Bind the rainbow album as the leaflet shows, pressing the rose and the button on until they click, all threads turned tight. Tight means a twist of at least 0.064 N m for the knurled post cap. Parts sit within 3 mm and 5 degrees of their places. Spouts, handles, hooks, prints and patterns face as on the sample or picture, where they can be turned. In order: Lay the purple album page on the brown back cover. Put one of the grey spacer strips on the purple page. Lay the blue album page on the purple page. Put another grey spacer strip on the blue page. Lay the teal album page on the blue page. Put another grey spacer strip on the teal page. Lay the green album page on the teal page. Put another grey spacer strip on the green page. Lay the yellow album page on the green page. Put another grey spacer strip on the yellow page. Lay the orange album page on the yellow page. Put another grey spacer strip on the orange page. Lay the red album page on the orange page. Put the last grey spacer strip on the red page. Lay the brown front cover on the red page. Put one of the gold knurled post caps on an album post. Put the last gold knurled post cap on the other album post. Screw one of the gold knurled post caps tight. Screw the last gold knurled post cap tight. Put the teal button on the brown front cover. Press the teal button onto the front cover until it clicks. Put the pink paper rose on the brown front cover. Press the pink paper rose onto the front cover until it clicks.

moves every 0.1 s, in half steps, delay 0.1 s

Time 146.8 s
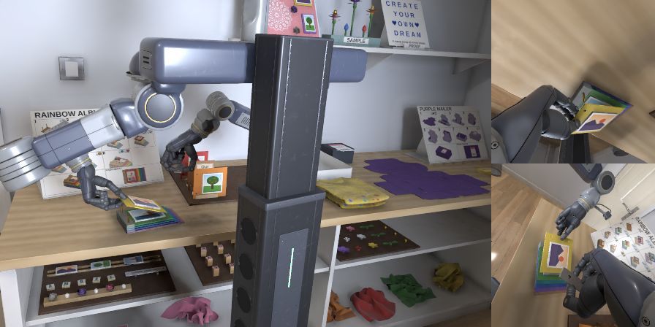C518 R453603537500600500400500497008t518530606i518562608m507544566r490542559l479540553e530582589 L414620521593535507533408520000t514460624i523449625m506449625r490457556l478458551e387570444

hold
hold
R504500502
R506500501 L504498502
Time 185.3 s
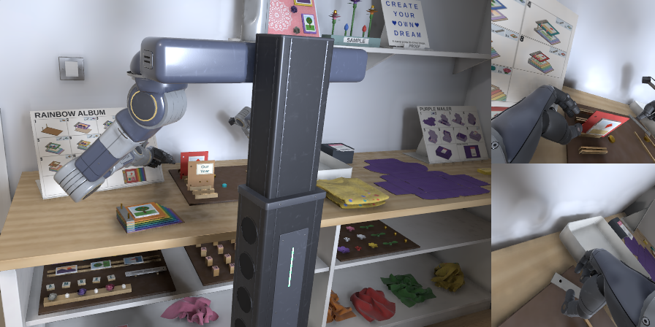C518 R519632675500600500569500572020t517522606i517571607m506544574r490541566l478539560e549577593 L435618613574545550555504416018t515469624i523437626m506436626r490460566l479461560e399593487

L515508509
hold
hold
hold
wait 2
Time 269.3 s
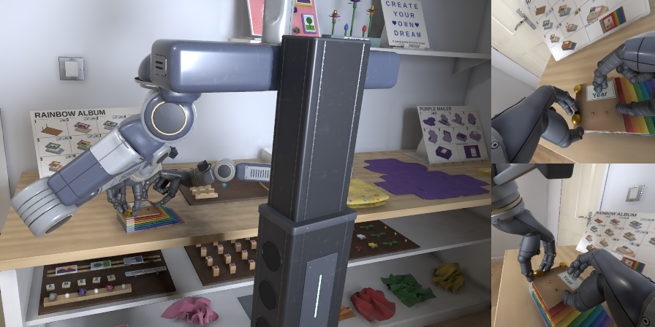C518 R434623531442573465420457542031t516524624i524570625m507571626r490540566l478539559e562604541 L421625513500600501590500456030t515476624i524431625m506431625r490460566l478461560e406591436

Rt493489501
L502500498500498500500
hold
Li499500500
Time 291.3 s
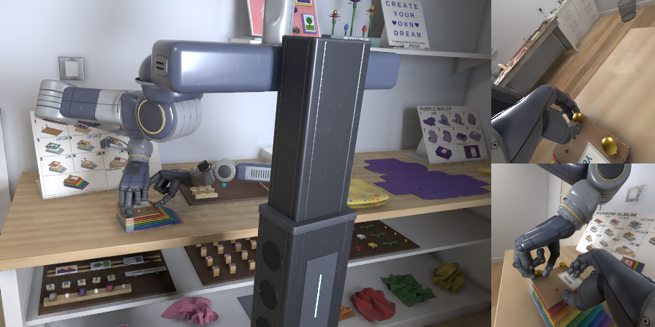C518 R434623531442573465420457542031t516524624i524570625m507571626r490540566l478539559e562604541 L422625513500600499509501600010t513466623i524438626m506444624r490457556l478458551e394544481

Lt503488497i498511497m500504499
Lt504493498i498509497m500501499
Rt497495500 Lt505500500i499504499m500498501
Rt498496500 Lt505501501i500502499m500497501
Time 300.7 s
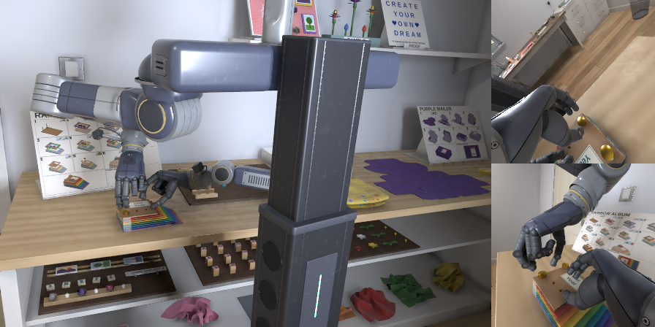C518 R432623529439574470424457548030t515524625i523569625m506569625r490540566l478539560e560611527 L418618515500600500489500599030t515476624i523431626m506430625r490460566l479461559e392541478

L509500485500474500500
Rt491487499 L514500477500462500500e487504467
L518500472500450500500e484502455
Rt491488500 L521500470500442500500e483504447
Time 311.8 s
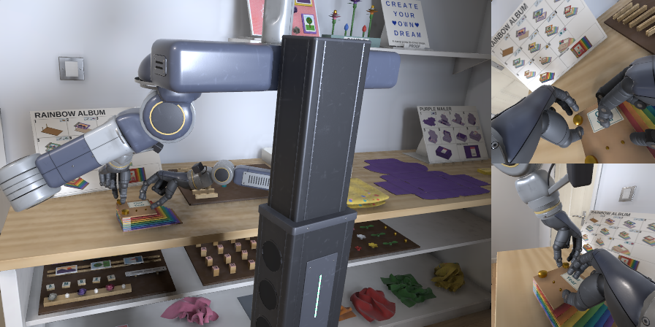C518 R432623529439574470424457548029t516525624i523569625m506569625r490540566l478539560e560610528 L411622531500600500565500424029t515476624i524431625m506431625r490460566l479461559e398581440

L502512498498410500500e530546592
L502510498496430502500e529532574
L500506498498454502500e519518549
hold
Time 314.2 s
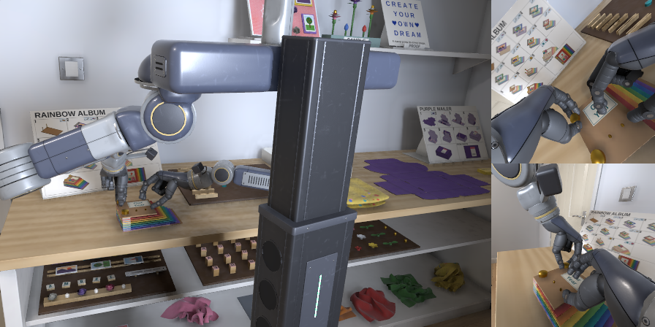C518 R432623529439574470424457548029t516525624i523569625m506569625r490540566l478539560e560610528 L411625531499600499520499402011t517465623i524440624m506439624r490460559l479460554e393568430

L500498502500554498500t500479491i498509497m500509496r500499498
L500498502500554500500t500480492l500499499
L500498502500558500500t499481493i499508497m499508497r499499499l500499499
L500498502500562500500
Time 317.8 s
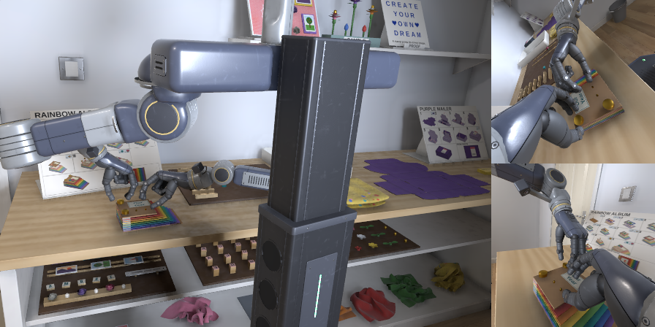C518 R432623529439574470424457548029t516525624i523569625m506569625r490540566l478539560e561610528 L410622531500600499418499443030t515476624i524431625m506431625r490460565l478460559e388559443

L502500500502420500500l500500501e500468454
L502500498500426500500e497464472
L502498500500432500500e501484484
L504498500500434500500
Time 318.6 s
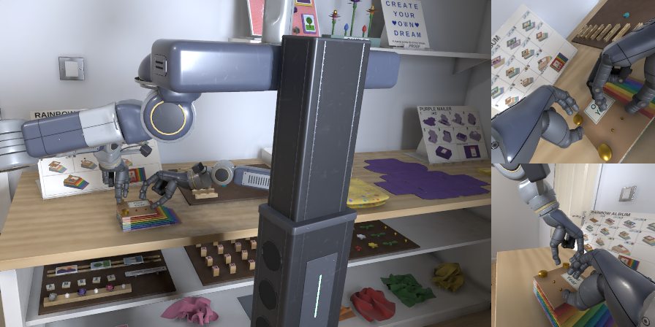C518 R432623529439574470424457548029t516525624i523569625m506569625r490540566l478539560e560610528 L411622531500600499517499401030t515476624i524431625m506431625r490460566l479461560e390559431

L498504500500418502500
L500508500500414502500e520566568
Rt493487501 L502512500500412502500e524558584
L500512500500414502500e528550588
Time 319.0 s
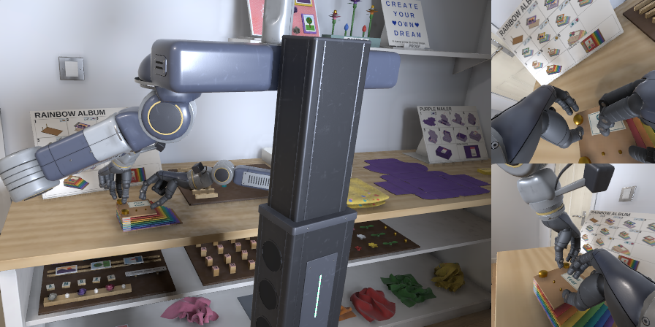C518 R432623529439574470424457548029t516525624i523569625m506569625r490540566l478539560e560610528 L411623531500600500570500429030t515476624i524431625m506431625r490460566l479461560e394575441

L500510500498428500500e527538574
L502506500498448500500e521524554
L502504498498474500500
L502502498498492500500
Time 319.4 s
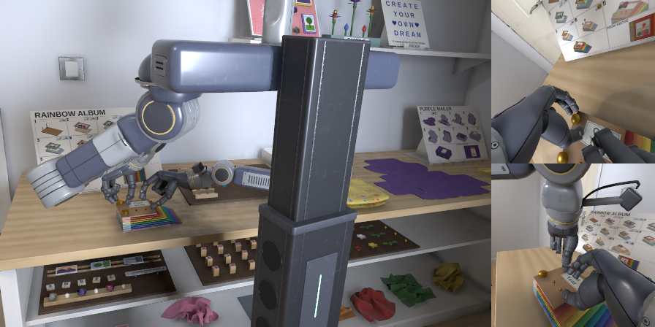C518 R432623529439574470424457548029t516525624i523569625m506569625r490540566l478539560e560610528 L411625531500600500597500478030t515476624i524431625m506431625r490460566l479461560e400584457

hold
hold
L500500502500502500500t500496500i500503500m500505500
L500498502500504500500t500491500
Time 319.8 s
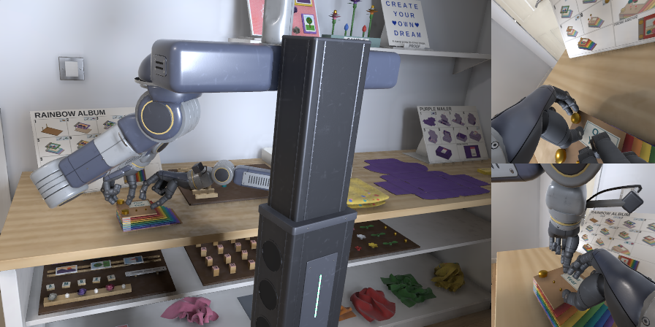C518 R432623529439574470424457548029t516525624i523569625m506569625r490540566l478539560e560610528 L411625531500600500598500479030t515476624i524431625m506431625r490460566l479461560e400584457

L500498500500508500500t500496500m500505500
L500500500500510500500t500497500i500503500m500505500
L500500500500516500500t500497500
L500500498500528500500t500497500i500503500
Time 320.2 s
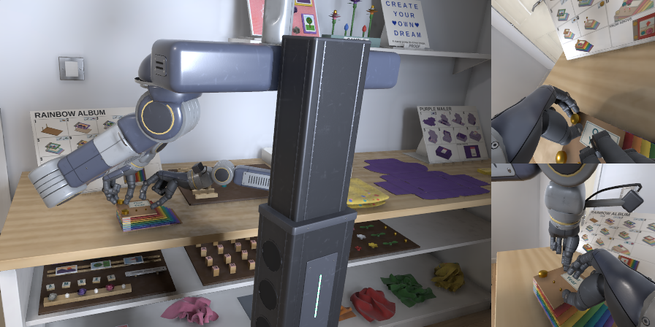C518 R432623529439574470424457548029t516525624i523569625m506569625r490540566l478539560e560610528 L411625531500600500596500473019t515470624i524435625m506437625r490460566l479461560e399583455

L502500498500546500500t500500501i500503501m500499500e482476453
L502498498500564500500t500496499i500501500m500503499
L500498500500576500500t501484495i499505498m500509496r500500498l500500498e475454428
Rt493487501 L500500500500580500500t502474490i498510496m500514494r500500497
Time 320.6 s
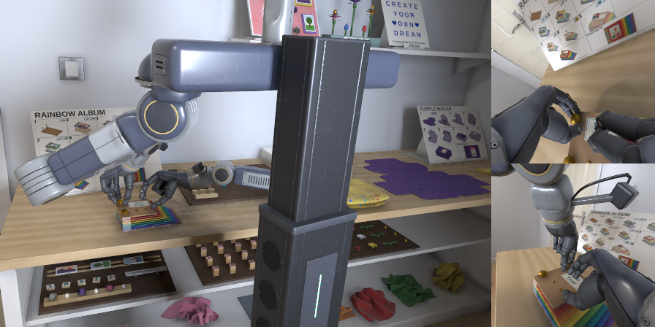C518 R432623529439574470424457548029t516525624i523569625m506569625r490540566l478539560e560610528 L411625531500600499582500443016t516469625i524438625m506438626r490460566l479461560e396578446

L500498500502578500500t502475489l501500497e478440440
L500498500502572498500t501473489i498510497m499515494r500500497
L498498500500564498500t501474489r500500497l501499498
L500498500500558500500r500500497l501500498
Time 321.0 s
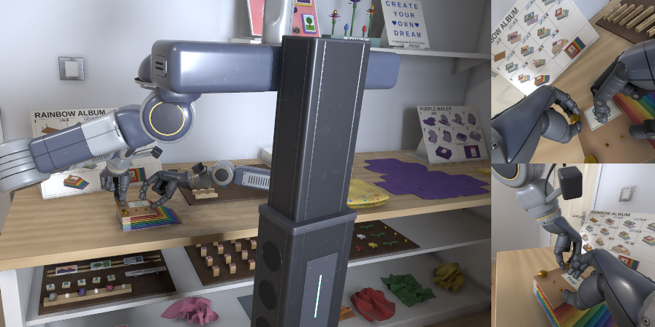C518 R432623529439574470424457548029t516525624i523569625m506569625r490540566l478539560e560610528 L411625531500600499531499405011t517466624i523440624m506440625r490460563l479460557e390562433

L500498500500552500500t500478491i499508497m500512494r500500497l500500498
L500498500500550498500t499482494i500506498m500510496r500500497l500500498e485434511
L500498500500550498500t498485495i500504498m500508496l500500498
L500498500500550500500t497490497i500502499m500506497r500499497l500499498
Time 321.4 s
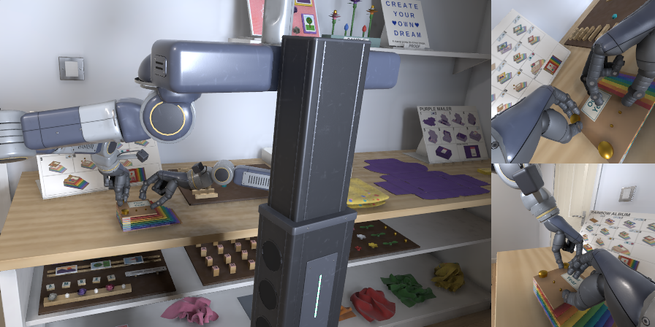C518 R432623529439574470424457548029t516525624i523569625m506569625r490540566l478539560e560610528 L411625531500600499496499400012t517466624i523440625m506440625r490460560l479460554e388552433

Rt493487500 L498500500500556500500l500499498
L500498502500562500500m500507497
L500498502500568500500t498484495i499505499m499509497r499499499l500499499
Rt493486501 L500498502500574500500t498481493i499506498m499510496r499498499
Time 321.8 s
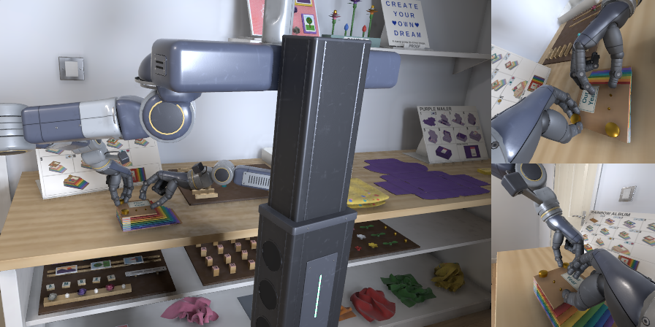C518 R432623529439574470424457548029t516525624i523569625m506569625r490540566l478539560e560610528 L410625531499600499449499414013t517467624i524439624m507439625r490459557l478459552e388554437

L502498502500580498500e499524558
L502498502500586498500t498484494
L502498502500594500500t498485495i499504499r500499500e502504590
L502498502500602500500
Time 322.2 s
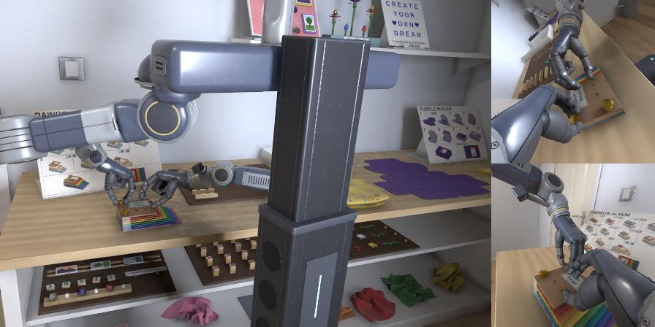C518 R432623529439574470424457548029t516525624i523569625m506569625r490540566l478539560e560610528 L410625531500600500409500460012t517466624i524439624m506439625r490458556l478458551e388558452

Rt493487501 L502498502498608500500e517490615
L504500502498610500500t497486495m500509496e523478616
L504498500498608500500
L504498500498602500500
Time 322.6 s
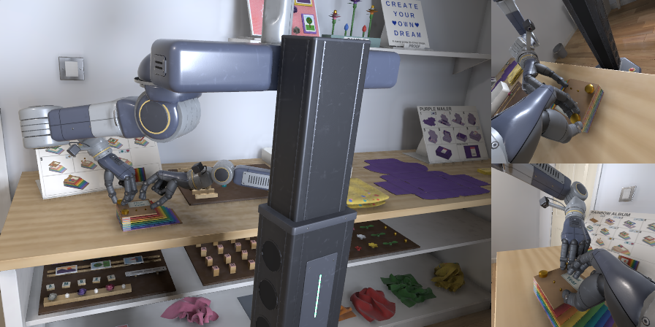C518 R432623529439574470424457548029t516525624i523569625m506569625r490540566l478539560e560610528 L410625531500600501404500529012t517466624i524439625m506439625r490457556l478458551e391555470

L504498500498584502500e528486566
L504498500498560502500
L504498498498532500500
L504498498498512500500
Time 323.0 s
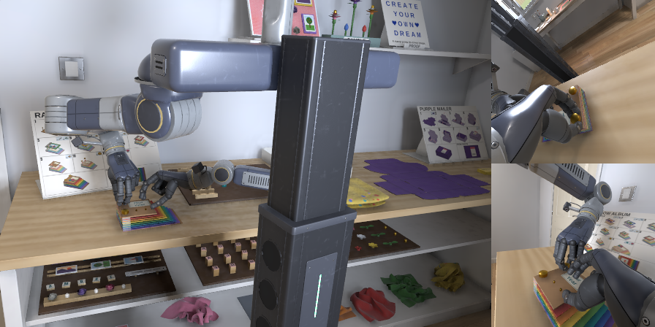C518 R432623529439574470424457548029t516525624i523569625m506569625r490540566l478539560e560610528 L410625532500600501441499581013t517467624i524439625m506439625r490457556l478458551e396552484

hold
Rt493488501 Lt496487495
Lt497490497i500503499m500507497
L504498498498498502500t499496499i500501500m500502499
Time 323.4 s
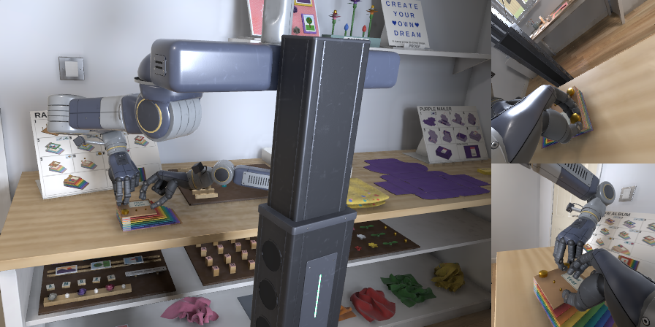C518 R432623529439574470424457548029t516525624i523569625m506569625r490540566l478539560e561610528 L410625532500600501443500582013t516467624i524439625m506439625r490457556l478458551e397552484

L504500498498494502500t501500500i500499500m500499500
Rt492488501 L504500500498490500500t501502500i500497500m500498500
L502498498500482500500t500503500i500496500m500497500
L502496498500464500500t500504500i500495500m500496500e490504479
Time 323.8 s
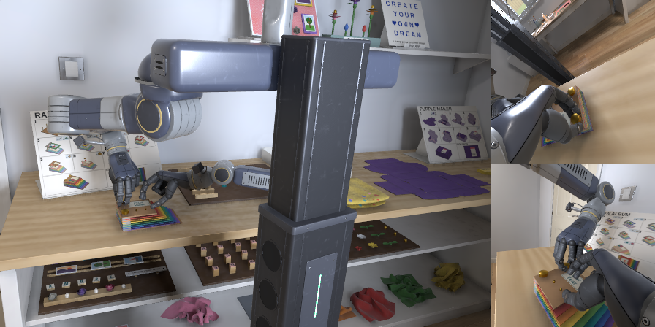C518 R432623529439574470424457548029t516525624i523569625m506569625r490540566l478539560e561610528 L411625532500600500438500579017t517469624i524437625m507437626r490457556l478458551e396553483

L500492496500442500500t499506500i500495501m500494500r500501502l501502502
L500490498500416500500t499505500r500502506l501503503e472506440
L500488498500398500500t499503500r500501504l500502505e468506415
L500488496500390500500t499501500r500501503e472516394
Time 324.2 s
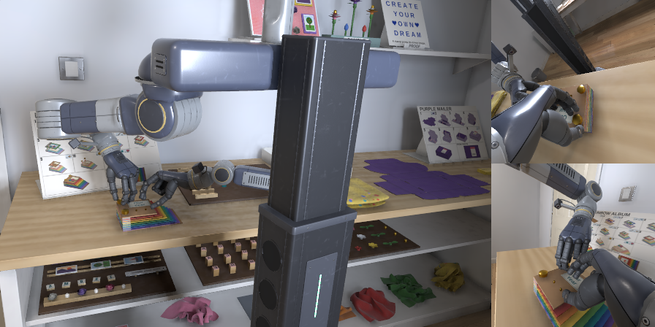C518 R432623529439574470424457548029t516525624i523569625m506569625r490540566l478539560e561611528 L411623532499600500407500537029t516475624i524432626m507431626r490459560l479461554e390554470

Rt492487501 L502490498502390500500r500500502e480514387
L500494498502392500500i500499500l501500502e488508391
L502500498500394500500r500500502
L502500500500400500500r500500502l501500502e500490412
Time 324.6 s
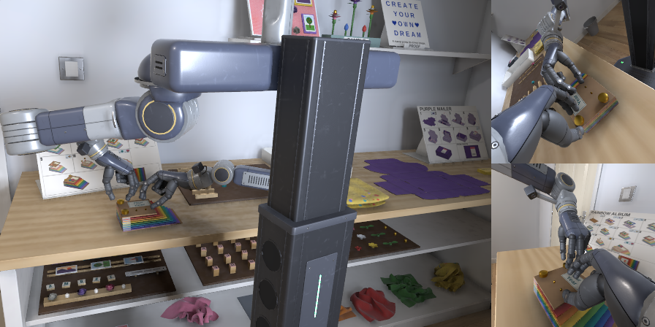C518 R432623529439574470424457548029t515525624i523569625m506569625r490540566l478539560e561610528 L410622531500600499410499456030t515476624i524431626m507431626r490459562l478461557e387556446

L502498500502408500500r500500502l500500502
L502498498502420500500r500500502e498456456
L502500498500430500500
Rt493487500 L502500500500436500500r500501501e496444496
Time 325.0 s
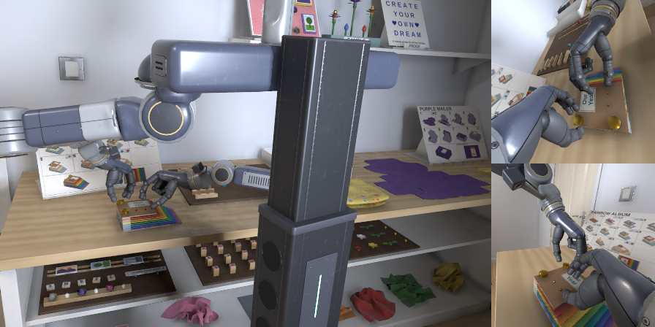C518 R432623529439574470424457548029t515525624i523569625m506569625r490540566l478539560e560611528 L410622531500600500451499413030t515476624i524431626m507431626r490459565l478461559e387550436

L504500502500444500500e498470502
L504500500500446500500
Rt493487501 L502500500500444500500
L500498500502438500500
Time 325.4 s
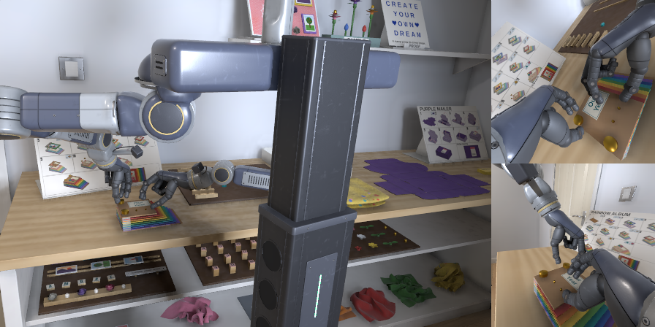C518 R432623529439574470424457548029t515525624i523569625m506569625r490540566l478539560e560610528 L411622531500600499499499400030t515476624i524431626m507431626r490460566l478461559e387546435

L500498502502432502500
L498500502500428502500
L498504502500422500500
L500510500500414500500e516570565
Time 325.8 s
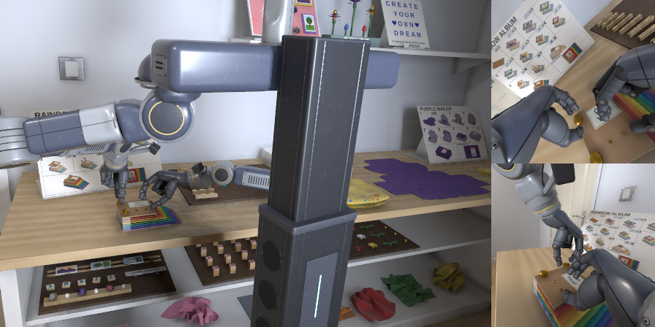C518 R432623529439574470424457548029t515525624i523569625m506569625r490540566l478539560e560610528 L411622531500600500549500413030t515476624i524431626m507431626r490460566l478461559e390563438

L502512500498410502500e520564585
L500512500498412502500e526556590
L502510500498426500500e527544576
L502506500498444500500e521530556
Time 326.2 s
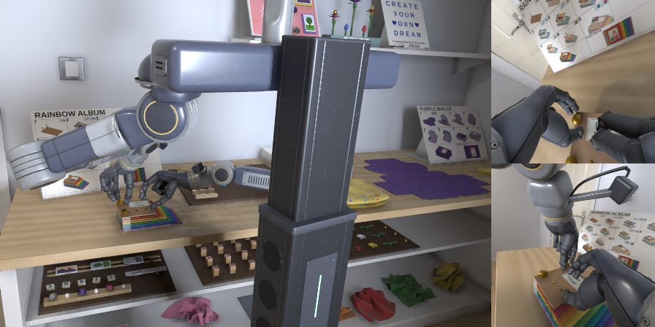C518 R432623529439574470424457548029t516525624i523569625m506569625r490540566l478539560e560610528 L411624531500600500592500461030t515476624i524431626m507431626r490460566l478461559e395576455

Rt493487501 L502504498498470502500
hold
hold
Lt500499500i500502500m500501500
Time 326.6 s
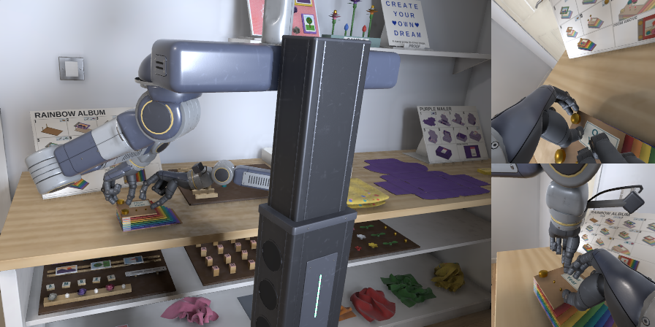C518 R432623529439574470424457548029t516525624i523569625m506569625r490540566l478539560e560610528 L411625531499600500598501479030t515476624i524431626m507431626r490460566l478461559e397577459

L500500500500502500500t500495500i500506500m500506500
L500500502500504500500i500506500
L500498500500506500500t500495500i500506500m500506500
L500500500500510498500t500496500i500500499m500504500
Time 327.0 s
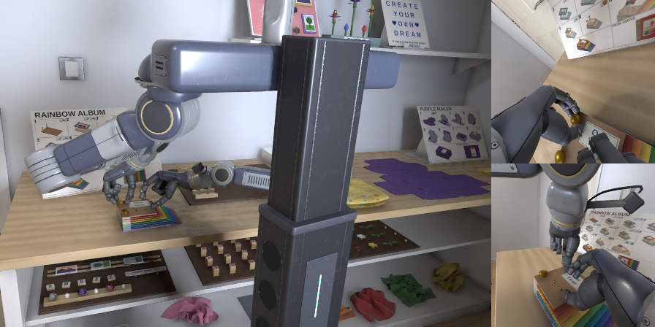C518 R432623529439574470424457548029t516525624i523569625m506569625r490540566l478539560e560610528 L411625531499600500597501476019t515471624i524437626m507437626r490460566l478461559e396577458

L500500500500518500500t500498500i500501500m500501500
L502498498500528500500t501489497i499507498m499506497r500500499l501500499
L502498498500546500500t502479492i498514496m499511495r500500497l501500497e482474455
L500500500500564500500t503472488i497516494m499515493
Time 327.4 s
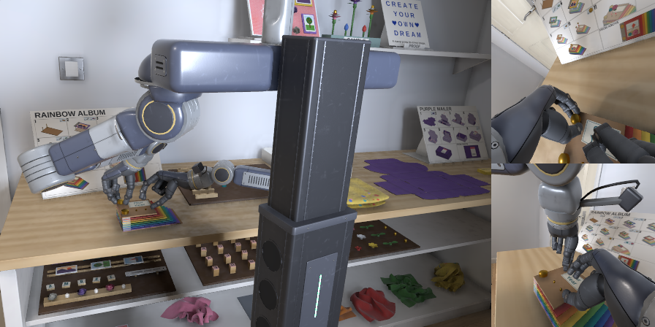C518 R432623529439574470424457548029t516525624i523569625m506569625r490540566l478539560e560610528 L411625531500600499589500455012t516467624i524440625m506439625r490460565l479461558e394574452

L500498500500574500500t502474489i498513495m500513494r500500497l501500497e477452430
L500498500502576500500r500500497l501500497
L500498500502572498500t500477491i498512496m500511495e485442443
L502498500500568498500t499481493i498509497m499508496r500500497l500500498
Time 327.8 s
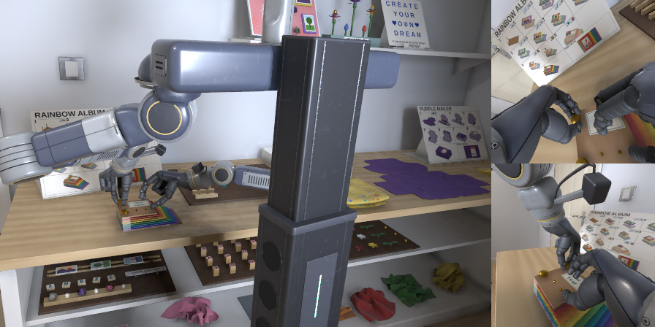C518 R432623529439574470424457548029t516525624i523569625m506569625r490540566l478539560e560610528 L411625531499600500557500418011t517466624i524441625m506441624r490460561l479461555e391566441

L502498500500562500500t498490497i498505499m500504499r500499497l500500498
L502498500500554500500t497498499i499502500m500501500l500500498e487432493
L502498500500548498500i499502500m501501500r500499498l500499498
L502500500500544498500t497499499i499502499m500501499r499498500l500498500
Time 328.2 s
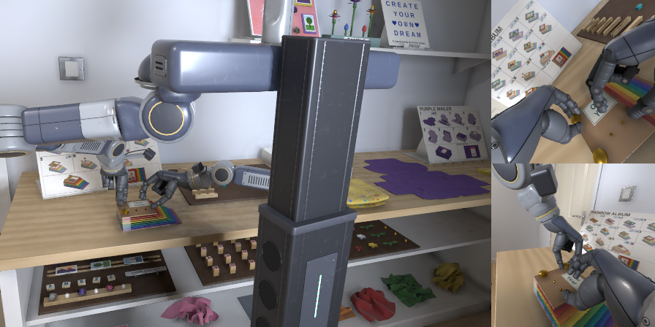C518 R432623529439574470424457548029t516525624i523569625m506569625r490540566l478539560e560610528 L411625531500600499511499401014t516468624i524440626m506439625r490459558l479461552e387548436

L502500500500540500500t498496499m500502499l500499501
L502500500500536500500t499491498i499504499m500504499l500499501
L500500500500538500500t500488497i499506498m500506498r500499499l500499500
L498498500500542500500t501484495i499508498m500507497l500499499e501530490
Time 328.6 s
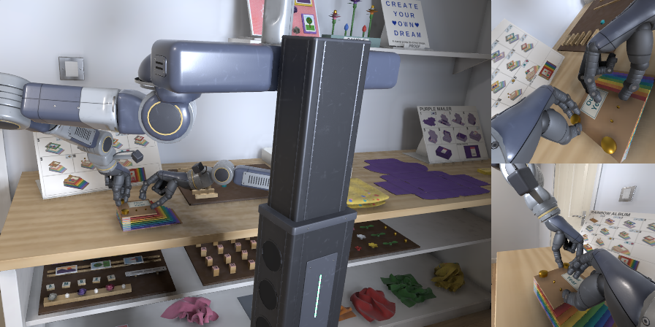C518 R432623529439574470424457548029t516525624i523569625m506569625r490540566l478539560e560610528 L411625531500600499481499402013t515468624i524440625m506440625r490458558l478459553e386537440

L500500500500550500500t500486495r500499498
L500498500500558500500i499507498l500500499
L500498500500566500500t499487496m500505498l500500499
L502498500500572498500t499488497
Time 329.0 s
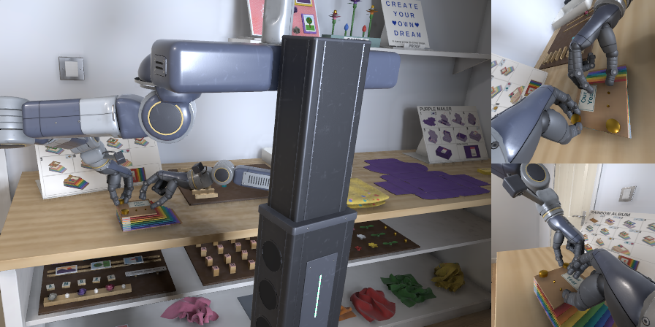C518 R432623529439574470424457548029t516525624i523569625m506569625r490540566l478539560e560610528 L410625531499600500442499419012t516467624i524440625m506441625r490457556l478458551e387551439

L502498500500578498500t499489497i498506498m500504498e501530554
L502498500500584500500t499491497i499505498
L502498500498592500500t499493498i499504499m500502499e504506588
L502500500498598500500t498495499i499504499
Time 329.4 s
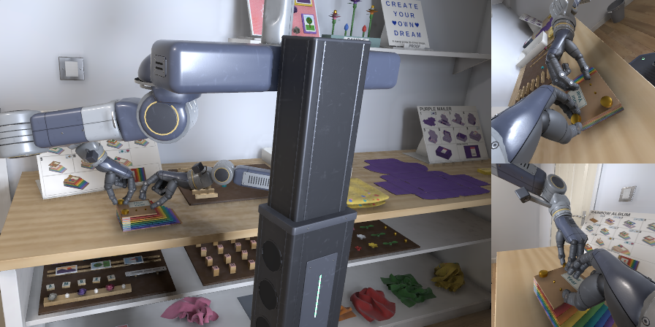C518 R432623529439574470424457548029t516525624i523569625m506569625r490540566l478539560e560610528 L410625531500600500405500469013t515468624i524440625m506440625r490457556l478458551e388556453

L502500500498604500500t499494498e518494609
L502500500498608500500e524478612
L502500500498608500500t498495498m500502499e532474606
L502498500498602502500t498494498
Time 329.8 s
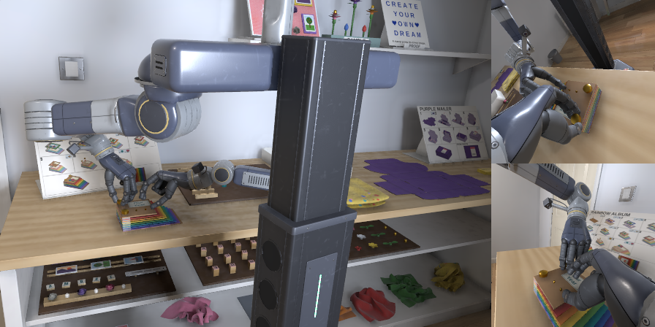C518 R432623529439574470424457548029t516525624i523569625m506569625r490540566l478539560e560610528 L410625532500600500411500547013t515468624i524440626m506440625r490457556l478458551e392552476

L502498500498584502500t499491498i499506498m500504499e528486566
L502498500498562500500t499488497i499508497m500505498
L502498498498534500500m500506498
L502498498498512502500t499491497i498507498m500504498
